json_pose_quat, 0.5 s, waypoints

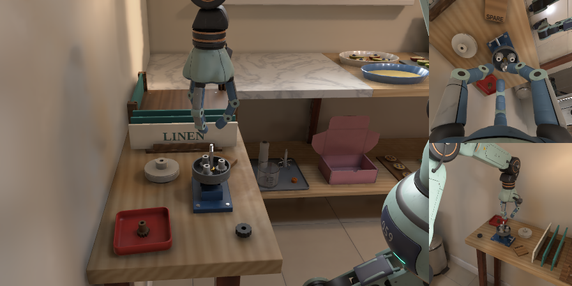R 458 -63 165, 0 0 -100, -54 84 0, 28, tips 0 -22 147, 19 11 147, -19 11 146. Base. Camera 501 572 456, -8 -88 -47, -100 8 1
{"arm": {"position": [0.458, -0.063, 0.165], "rotation": [0.001, -0.282, 0.959, 0.000], "gripper": 0.028, "thumb": [0.000, -0.022, 0.147], "index": [0.019, 0.011, 0.147], "middle": [-0.019, 0.011, 0.146]}, "base": [0.000, 0.000, 0.000]}

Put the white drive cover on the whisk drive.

{"arm": {"position": [0.548, -0.121, 0.151], "rotation": [0.001, -0.349, 0.937, 0.001], "gripper": 0.029, "thumb": [0.000, -0.023, 0.147], "index": [0.020, 0.011, 0.147]}}
